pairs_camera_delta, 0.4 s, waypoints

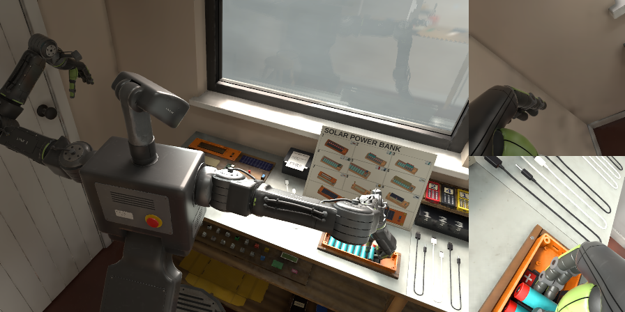R 476 330 1179, -23 71 66, 88 45 -18, 13, tips 14 32 125, 24 59 125, 7 60 125, -10 43 56, -22 42 51. L -575 -256 1291, -3 79 62, -24 59 -77, 96, tips 15 12 123, 21 -106 124, 4 -106 125, -13 -107 122, -28 -104 102. Base. Camera 1006, 3 -79 -62

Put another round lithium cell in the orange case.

R: position x=+0 y=+0 z=+1 rotation rx=+0.0 ry=+0.0 rz=-0.1 grip=-2 thumb thumb_x=+0 thumb_y=-1 thumb_z=+0 index index_x=+0 index_y=+1 index_z=+0 middle middle_x=+0 middle_y=+1 middle_z=+0 ring ring_x=+0 ring_y=+0 ring_z=+0 little little_x=+0 little_y=+0 little_z=+0 | L: position x=+0 y=+0 z=+0
